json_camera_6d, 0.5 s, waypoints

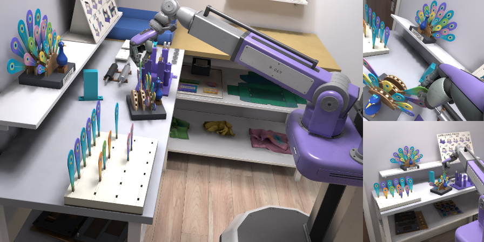R -156 -214 1447, -9 92 38, -95 4 -32, 0, tips 14 40 121, 23 53 121, 6 52 123, -8 29 65, -17 31 57. Base. Camera 698, 11 -85 -51
{"arm": {"position": [-0.156, -0.214, 1.447], "rotation": [0.312, 0.387, -0.868, -0.946, 0.042, -0.322], "gripper": 0.000, "thumb": [0.014, 0.040, 0.121], "index": [0.023, 0.053, 0.121], "middle": [0.006, 0.052, 0.123], "ring": [-0.008, 0.029, 0.065], "little": [-0.017, 0.031, 0.057]}, "base": [0.000, 0.000, 0.000]}

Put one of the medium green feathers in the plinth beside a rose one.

{"arm": {"position": [-0.156, -0.208, 1.447], "rotation": [0.365, 0.369, -0.855, -0.926, 0.046, -0.376], "gripper": 0.000, "thumb": [0.014, 0.054, 0.115], "index": [0.022, 0.048, 0.119], "middle": [0.005, 0.044, 0.119], "ring": [-0.009, 0.029, 0.063], "little": [-0.016, 0.031, 0.057]}, "base": [0.000, 0.000, 0.000]}
